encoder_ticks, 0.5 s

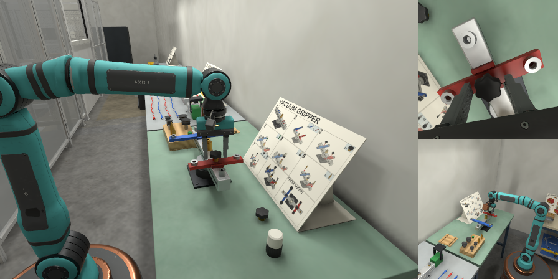R joints 30 -5 101 0 84 -86, 534 -277 148, 0 0 -100, -82 57 -1, 51. Camera 89 -813 513, 56 72 -41, 78 -62 -2
2393,1992,3196,2048,2998,1072,51

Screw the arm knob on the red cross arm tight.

2393,1994,3194,2048,3004,491,51
